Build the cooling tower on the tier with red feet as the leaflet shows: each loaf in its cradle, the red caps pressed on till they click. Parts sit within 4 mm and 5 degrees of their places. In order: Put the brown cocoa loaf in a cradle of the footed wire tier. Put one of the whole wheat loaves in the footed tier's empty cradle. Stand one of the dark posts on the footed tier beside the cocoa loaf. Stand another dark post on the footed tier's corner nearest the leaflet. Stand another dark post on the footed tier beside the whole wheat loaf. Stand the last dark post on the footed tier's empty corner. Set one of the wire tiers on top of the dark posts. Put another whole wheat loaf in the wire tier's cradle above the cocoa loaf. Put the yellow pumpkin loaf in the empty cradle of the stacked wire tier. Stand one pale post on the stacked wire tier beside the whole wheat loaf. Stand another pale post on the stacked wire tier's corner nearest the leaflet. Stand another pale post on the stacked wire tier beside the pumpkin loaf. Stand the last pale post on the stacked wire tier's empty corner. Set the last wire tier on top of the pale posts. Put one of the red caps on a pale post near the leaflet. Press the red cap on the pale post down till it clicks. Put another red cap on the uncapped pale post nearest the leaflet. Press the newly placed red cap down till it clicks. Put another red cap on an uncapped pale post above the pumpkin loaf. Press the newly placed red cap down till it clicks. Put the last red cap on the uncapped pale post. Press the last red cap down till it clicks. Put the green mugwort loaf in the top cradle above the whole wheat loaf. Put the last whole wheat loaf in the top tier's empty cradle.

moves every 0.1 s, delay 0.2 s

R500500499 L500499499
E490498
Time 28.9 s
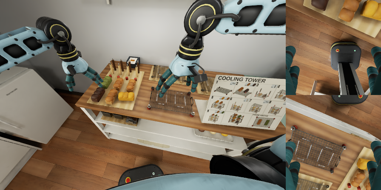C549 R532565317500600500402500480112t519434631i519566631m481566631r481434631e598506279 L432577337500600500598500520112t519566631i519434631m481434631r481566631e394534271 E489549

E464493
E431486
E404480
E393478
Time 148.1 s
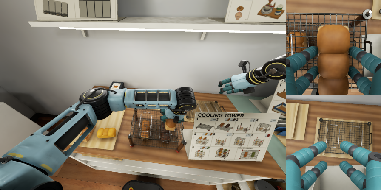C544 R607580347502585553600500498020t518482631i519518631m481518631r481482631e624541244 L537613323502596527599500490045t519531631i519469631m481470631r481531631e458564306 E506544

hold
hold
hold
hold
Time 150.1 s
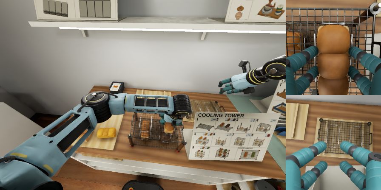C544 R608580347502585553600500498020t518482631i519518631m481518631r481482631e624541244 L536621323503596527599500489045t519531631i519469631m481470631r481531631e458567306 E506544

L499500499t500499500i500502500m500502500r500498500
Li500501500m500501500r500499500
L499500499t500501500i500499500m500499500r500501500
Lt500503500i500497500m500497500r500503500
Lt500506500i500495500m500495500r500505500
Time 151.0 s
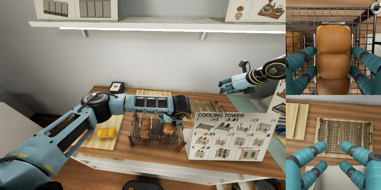C544 R608580347502585553600500498020t518482631i519518631m481518631r481482631e624541244 L536621323503596527599500489059t519538631i519463631m481463631r481537631e458567306 E506544

L477453499500501500500
L471464498500507500500e472488507
L468482499500514500500e468498505
L462498499500520501500
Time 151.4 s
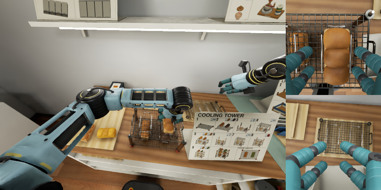C544 R607580347502585553600500498020t518482631i519518631m481518631r481482631e624541244 L532607323504596528599500488063t519540631i519460631m481460631r481540631e452561308 E506544

L455508499500523501500
L448513499499524501500
L443515498499524500500
L441516498499523500500
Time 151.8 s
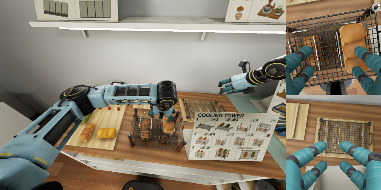C544 R608580347502585553600500498020t518482631i519518631m481518631r481482631e624541244 L519606323510596527594500465063t519540631i519460631m481460631r481540631e434563309 E506544

L441516498500523501500
L441517499500523501500
L441517499499524501500
L441517498499524501500
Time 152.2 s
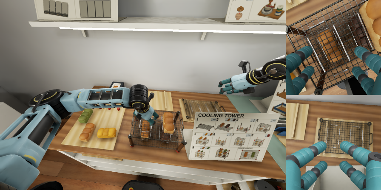C544 R608580347502585553600500498020t518482631i519518631m481518631r481482631e625541244 L500612323517596523580500440063t519540631i519460631m481460631r481540631e412565302 E506544

L441516498499524501500
L441516498500523500500
L441516499500523500500
L442516499500523500500
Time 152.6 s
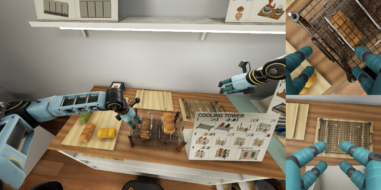C544 R608580347502585553600500498020t518482631i519518631m481518631r481482631e625541244 L480618323522596517560500420063t519540631i519460631m481460631r481540631e392564288 E506544

L443516499500524501500
L445516499500524501500
L449515499500524501500
L458514499500523500500
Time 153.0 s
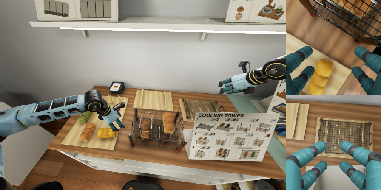C544 R608580347502585553600500498020t518482631i519518631m481518631r481482631e625541244 L460623323526596510535500406063t519540631i519460631m481460631r481540631e381561273 E506544

L466516499499521500500
L470524500500514501500
L472533500500507501500
L479535499
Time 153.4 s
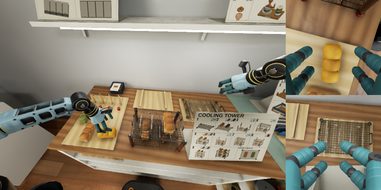C544 R608580347502585553600500498020t518482631i519518631m481518631r481482631e625541244 L446629323528596502509500400063t519540631i519460631m481460631r481540631e378560267 E506544

L487531498
L495522498
L498514499
L500507499
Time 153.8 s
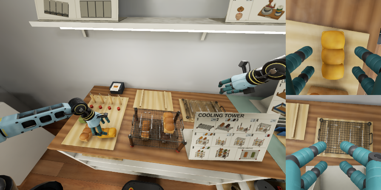C544 R608580347502585553600499498020t518482631i519518631m481518631r481482631e625541244 L439641323528596501505500400063t519540631i519460631m481460631r481540631e378562266 E506544

hold
hold
hold
hold
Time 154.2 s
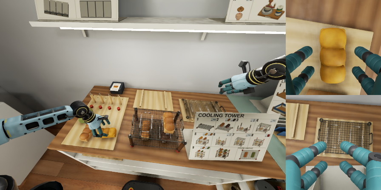C544 R608580347502585553600499498020t518482631i519518631m481518631r481482631e625541244 L439643323528596502505500400063t519540631i519460631m481460631r481540631e378563266 E506544

hold
hold
L501499499
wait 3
L500500499
L500502499
L500505499
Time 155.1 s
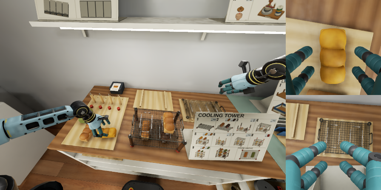C544 R608580347502585553600499498020t518482631i519518631m481518631r481482631e625541244 L439643323528596502505500400063t519540631i519460631m481460631r481540631e378563267 E506544

L500506499
L500507499
L500507499
L500507499
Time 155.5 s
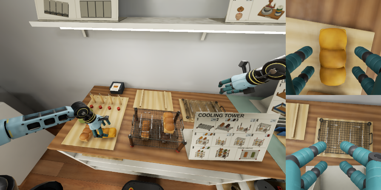C544 R608580347502585553600499498020t518482631i519518631m481518631r481482631e625541244 L439645323528596502505500400063t519540631i519460631m481460631r481540631e378563267 E506544

L500506499
L500506499
L500506499
L500507499
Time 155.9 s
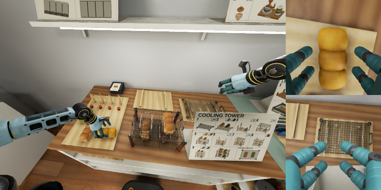C544 R608580347502585553600499498020t518482631i519518631m481518631r481482631e625541244 L439648323528596501505500400063t519540631i519460631m481460631r481540631e379564268 E506544

L500507500
L500507500
L500506499
L500506499
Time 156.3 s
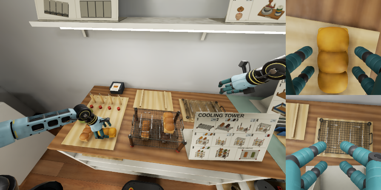C544 R608580347502585553600499498020t518482631i519518631m481518631r481482631e625541244 L439650323528596501505500400063t519540631i519460631m481460631r481540631e379565268 E506544

L500507499
L500507499
L500507499
hold
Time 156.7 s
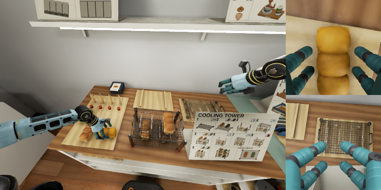C544 R608580347502585553600499498020t518482631i519518631m481518631r481482631e625541244 L440653323528596502505500400063t519540631i519460631m481460631r481540631e380566269 E506544

hold
hold
Lt500496500i500504500m500504500r500496500
Lt500495500i500505500m500505500r500495500
Lt500495500i500505500m500505500r500495500
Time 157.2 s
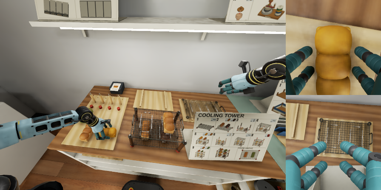C544 R608580347502585553600499498020t518482631i519518631m481518631r481482631e625541244 L440654323528596502505500400062t519539631i519461631m481460631r481539631e380567269 E506544

L499500499t500495500i500505500m500505500r500495500
Lt500495500i500505500m500505500r500495500
Lt500499500i500505500m500505500r500495500
Li500502500m500502500r500499500
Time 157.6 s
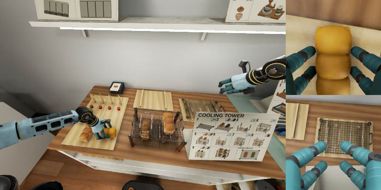C544 R608580347502585553600500498020t518482631i519518631m481518631r481482631e625541244 L439654323528596502505500400051t519533631i519466631m481466631r481534631e380567269 E506544

Lt500496499i500506499m500506499r500495499
L500499499m500505499
L500488499t500496500
L500474499i500505500
L500455499
L500442499r500496500
L501434499
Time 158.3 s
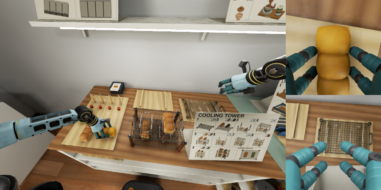C544 R608580347502585553600499498020t518482631i519518631m481518631r481482631e625541244 L439649323528596502506500400048t519532631i519468631m481468631r481532631e379564267 E506544

L504432499
L512435500499499500500
L521441501499497500500
L526456501499492500500
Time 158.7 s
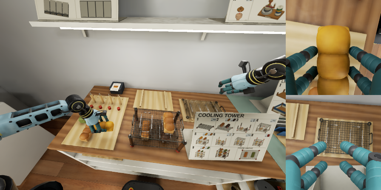C544 R608580347502585553600499498020t518482631i519518631m481518631r481482631e625541244 L440627323527596502506501400046t519531631i519469631m481469631r481531631e377558264 E506544

L526471500500485500500e505495515
L525482500500479499500e505496513
L525487500500477499500m500503500e506499514
L528491500500476499500
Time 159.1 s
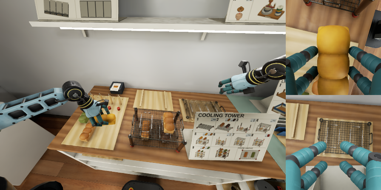C544 R608580347502585553600499498020t518482631i519518631m481518631r481482631e625541244 L448612323527596505518500402046t519531631i519469631m481469631r481531631e378556268 E506544

L532493500500477500500
L535495500500476500500
L537496501500476500500
L538497501500476499500
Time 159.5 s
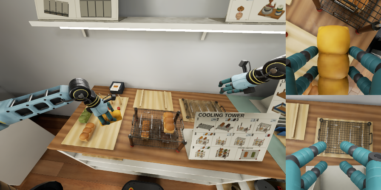C544 R608580347502585553600499498020t518482631i519518631m481518631r481482631e625541244 L459609324524596512545500411046t519531631i519469631m481469631r481531631e382558276 E506544

L538497501501477499500
L538497500501477499500
L538497500501476500500
L539497501500476500500
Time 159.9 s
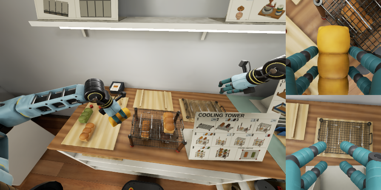C544 R608580347502585553600499498020t518482631i519518631m481518631r481482631e625541244 L472608325520596518568500427045t519531631i519469631m481469631r481531631e391560288 E506544

L539496501500476499500
L538496501501476499500e543498529
L538496500501476499500
L536497500501477500500
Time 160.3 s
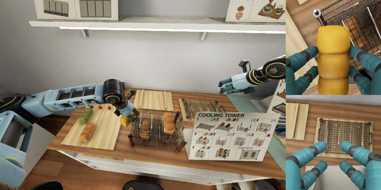C544 R608580347502585553600499497020t518482631i519518631m481518631r481482631e625541244 L485607326514596523586500450045t519531631i519469631m481469631r481531631e405561299 E506544

L533498500500477500500
L528500500501479500500
L523503500501482499500
L517510500501488499500
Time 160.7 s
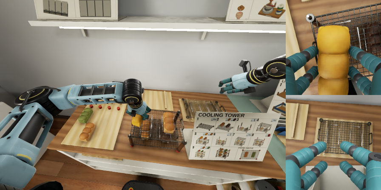C544 R608580347502585553600500497020t518482631i519518631m481518631r481482631e624541244 L498606326506596526597501476045t519531631i519469631m481469631r481531631e420560306 E506544

L513516500
L508517499m500502500
L503514499
L500508499
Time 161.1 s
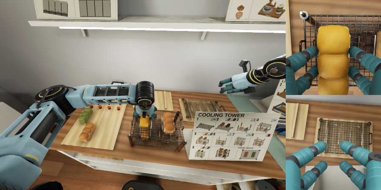C544 R608580347502585553600500498020t518482631i519518631m481518631r481482631e624541244 L504610327503596527599500490045t519531631i519469631m481469631r481531631e426562308 E506544

hold
hold
hold
hold
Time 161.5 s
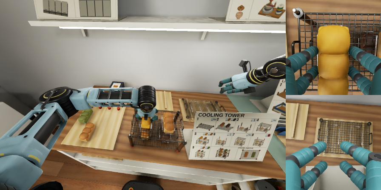C544 R608580347502585553600500498020t518482631i519518631m481518631r481482631e624541244 L505613327503596528599500489045t519531631i519469631m481469631r481531631e427563307 E506544

hold
L498499499
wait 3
L498508499
L498516499
L498519499
L498516499
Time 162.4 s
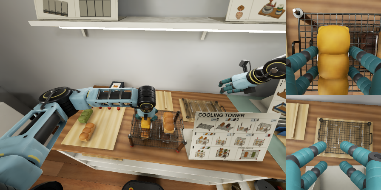C544 R608580347502585553600500498020t518482631i519518631m481518631r481482631e624541244 L504615327503596528599500489045t519531631i519469631m481469631r481531631e426564307 E506544

L499511499
hold
L499503499i500503499
hold
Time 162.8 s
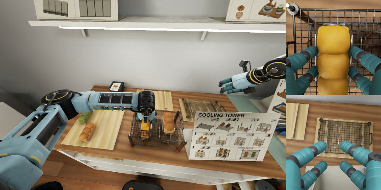C544 R608580347502585553600500498020t518482631i519518631m481518631r481482631e624541244 L504620327503596527599500490045t519531631i519469631m481469631r481531631e426566307 E506544

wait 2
Lt500499500i500502500r500498500
L499500499i500501500m500501500r500499500
Lt500501500i500499500m500499500r500501500
Lt500503500i500497500m500496500r500503500
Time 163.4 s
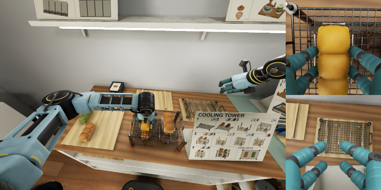C544 R608580347502585553600500498020t518482631i519518631m481518631r481482631e624541244 L504621327503596528599500489046t519531631i519469631m481469631r481531631e426566307 E506544

Lt500506500i500495500m500494500r500506500
L499498499t500508500i500491500m500491500r500509500
L499487499i500493500m500493500r500507500
L498474499m500496500
L493460505
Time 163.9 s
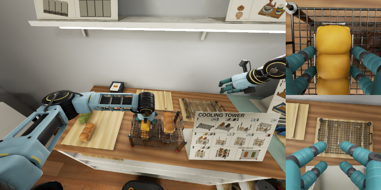C544 R608580347502585553600500498020t518482631i519518631m481518631r481482631e624541244 L504620327503596527599500489059t519538631i519463631m481462631r481538631e426566307 E506544

L486455512501501500500
L475467523504502499500
L466485532507503499500
L459502539509504498500
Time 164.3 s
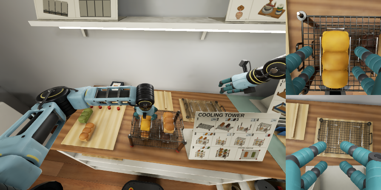C544 R608580347502585553600500498020t518482631i519518631m481518631r481482631e624541244 L502608330503596528599500489064t519540631i519460631m481460631r481540631e422560307 E506544

L457512541510504498500
L457517541510504498500
L457518541510503499500
L457519542509503499500
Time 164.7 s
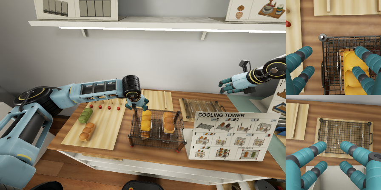C544 R608580347502585553600500498020t518482631i519518631m481518631r481482631e625541244 L489608344507592538599499484064t519540631i519460631m481460631r481540631e409561301 E506544

L457519542509503499500
L457519542509504498500
L457518541510504498500
L456519541510503498500
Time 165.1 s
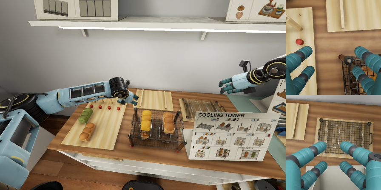C544 R608580347502585553600500498020t518482631i519518631m481518631r481482631e624541244 L474615359510588546598499480064t519540631i519460631m481460631r481540631e400563296 E506544

L457518541510503498500
L460518539509503498500
L464516535508503498500
L470513528507502499500
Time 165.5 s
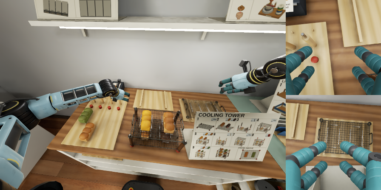C544 R608580347502585553600500498020t518482631i519518631m481518631r481482631e625541244 L460621374514582555597499476064t519540631i519460631m481460631r481540631e396565291 E506544

L477509522506502499500
L485506514
L491504508
L496501504502500500500
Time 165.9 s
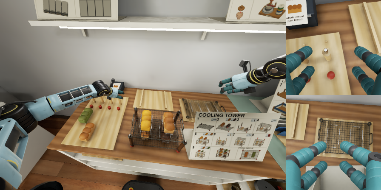C544 R608580347502585553600500498020t518482631i519518631m481518631r481482631e625541244 L450625384517578560596500473064t519540631i519460631m481460631r481540631e395567290 E506544

L498500501
hold
hold
hold
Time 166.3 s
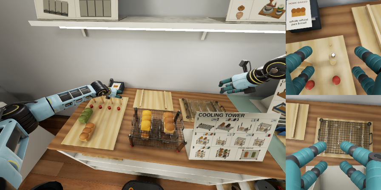C544 R608580347502585553600500498020t518482631i519518631m481518631r481482631e625541244 L449626386518577562596500472064t519540631i519460631m481460631r481540631e395567290 E506544

hold
hold
L501500499
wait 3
L499517498t500494500i500506500m500506500r500494500
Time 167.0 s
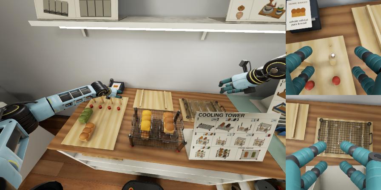C544 R608580347502585553600500498020t518482631i519518631m481518631r481482631e625541244 L449626386518577562596500473064t519540631i519460631m481460631r481540631e395567290 E506544

L499534498t500488500i500512500m500512500r500488500
L499547498t500488500i500512500m500512500r500488500e512515505
L500547499t500493500
L500539499t500496499i500506499m500506499r500494499
